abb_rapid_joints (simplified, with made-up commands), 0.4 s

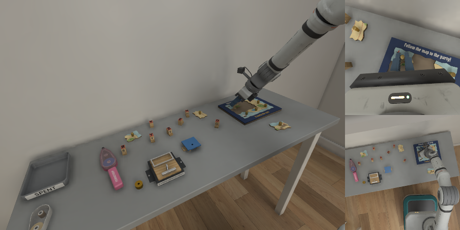R joints 0 43 98 -111 -20 -96, 733 65 32, 50 31 -81, 53 -85 0, 11. Torso joints 425. Camera 84 527 465, 83 -19 -53, -28 -96 -9
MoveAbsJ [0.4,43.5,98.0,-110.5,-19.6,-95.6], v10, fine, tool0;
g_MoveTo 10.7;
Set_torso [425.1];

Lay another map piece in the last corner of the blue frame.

MoveAbsJ [0.3,43.7,97.9,-110.3,-19.5,-95.8], v10, fine, tool0;
g_MoveTo 0.0;
